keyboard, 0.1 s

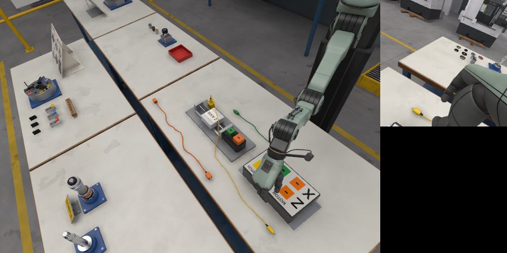R 192 893 355, 18 96 -19, -79 2 -61, 19, tips 20 29 148, 20 84 150, 8 52 89, -13 48 80. Base. Camera 1955, -11 77 63, 99 14 0

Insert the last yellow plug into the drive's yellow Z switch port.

> a5 r2 s4 k3 l2 x1
